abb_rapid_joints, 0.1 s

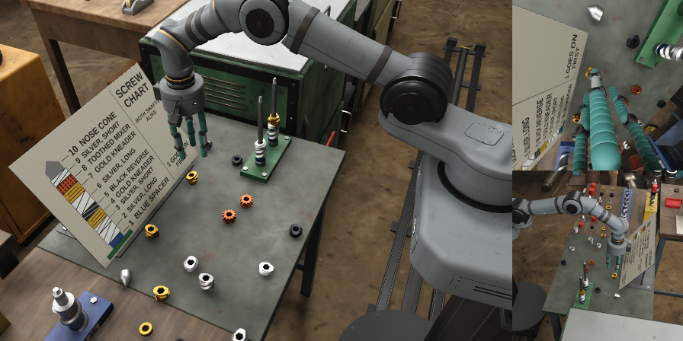R joints 25 -19 65 59 -19 68 10, 682 -115 111, -2 0 -100, -56 -83 1, 47. Torso joints 818. Base. Camera 265 612 841, 23 -67 -70, -95 -32 -1
MoveAbsJ [24.8,-18.9,65.0,58.6,-18.5,67.9,9.8], vmax, fine, tool0;
g_MoveTo 46.7;
Set_torso [818.2];
Set_base [0.0,0.0,0.0];

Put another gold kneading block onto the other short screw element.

MoveAbsJ [22.9,-18.0,71.3,54.9,-17.1,63.3,12.9], vmax, fine, tool0;
